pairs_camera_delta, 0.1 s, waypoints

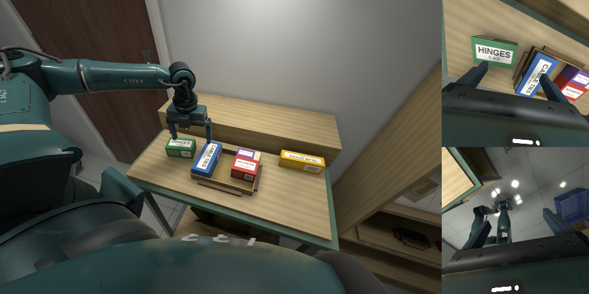R 393 188 152, 0 70 72, 83 40 -39, 110. L -100 -31 584, 0 70 71, 99 12 -12, 109. Base. Head 34 46. Camera 511, 0 -70 -71

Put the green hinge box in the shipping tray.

R: position x=+0 y=+0 z=+0 | L: position x=-36 y=-7 z=+17 rotation rx=+0.1 ry=+1.0 rz=+1.4 | base forward=+0 left=+0 turn_left=+0.0 | head pan=-0.2 tilt=+0.0
